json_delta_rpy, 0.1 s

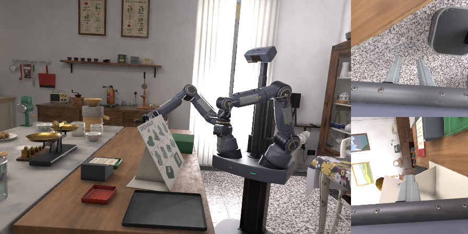R 620 -434 180, 91 35 -21, -19 -7 -98, 0. L 484 -22 140, 0 0 -100, -100 -1 0, 30. Base. Camera 1610 474 463, -81 -56 -15, -57 82 6

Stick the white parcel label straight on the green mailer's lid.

{"base": {"forward": 0.0, "left": 0.0, "turn_left": 0.3}}
